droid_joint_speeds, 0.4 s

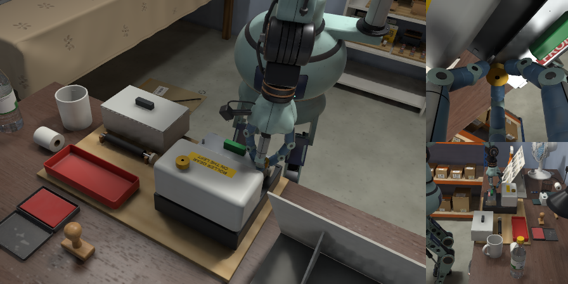R joints -4 28 120 -5 20 -169, 424 25 122, 9 -1 -100, -99 5 -9, 21, tips 0 -18 147, 17 8 146, -15 10 146. Torso joints 273. Base. Camera 997 74 648, -73 -20 -65, -30 95 5

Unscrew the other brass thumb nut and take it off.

[0.00, -0.01, 0.00, 0.00, 0.01, 0.00, 0.96, 0.000, 0.000, 0.000, 0.000, 0.000, 0.000, 0.000, 0.000, 0.000, 0.000, 0.000, 0.000, 0.000]
